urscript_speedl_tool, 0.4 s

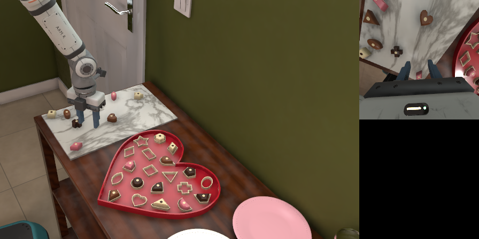R -240 806 959, 1 100 0, 94 -1 -35, 46. Base. Camera 1657, 5 63 78, 100 -8 0

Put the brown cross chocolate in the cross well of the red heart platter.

speedl(in_tool([0.051, -0.138, 0.041, 0.00, 0.00, 0.33]), a=5)
rq_move(149)
set_base([0.000, 0.000, 0.000])
